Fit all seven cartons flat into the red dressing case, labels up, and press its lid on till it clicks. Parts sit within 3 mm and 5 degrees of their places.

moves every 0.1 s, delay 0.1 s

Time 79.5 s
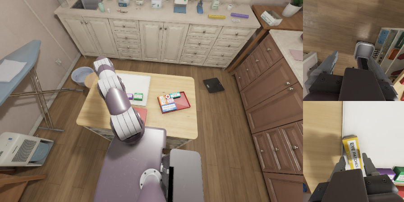C561 R417709403501600499598500518053e441606356 L378662175501600500513500599094e416547182 E417562

R501511499
R501505499
R501501499
hold
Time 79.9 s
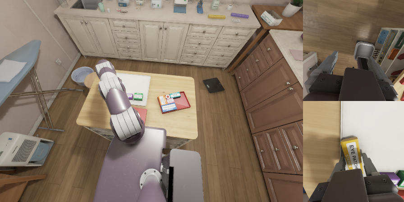C561 R417714403501600499598500518053e441611356 L378662175501600500513500599094e417547182 E417562

hold
R501498499501500501496
hold
R501499499500500500500
R501499499500500500496
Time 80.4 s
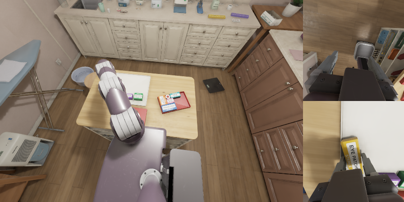C561 R417714403500600500598500518049e442610356 L378662175501600500513500599094e416547182 E417562

R500499499500500500500
R501499499500500500496
hold
R501499499500500500497
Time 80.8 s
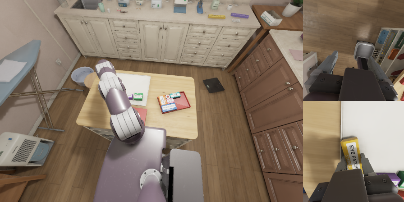C561 R417714403500600500598500518043e441611356 L378662175501600500513500599094e416547182 E417562

hold
R501499499500500500497
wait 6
R501488499
R503477498
R509465496500504500500
